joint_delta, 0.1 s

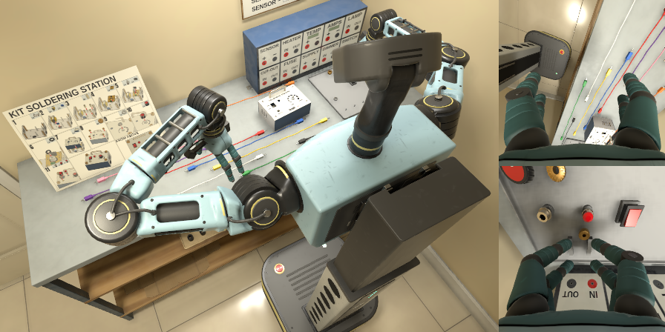R joints 70 58 -73 58 82 -70 -93, 590 -481 50, 25 1 -97, -4 100 0, 26, tips 19 -21 131, 19 21 131, -19 21 131, -19 -21 131. L joints 145 78 -125 143 -69 94 83, 298 244 216, 0 0 -100, 94 35 1, 112, tips 19 66 131, 19 -66 131, -19 -66 131, -19 66 131. Torso joints 664. Base. Camera -211 353 963, 51 -20 -84, -43 -90 -5

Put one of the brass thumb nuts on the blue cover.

R500501499505498499510501i500501500m500500500r500500500 B500500500
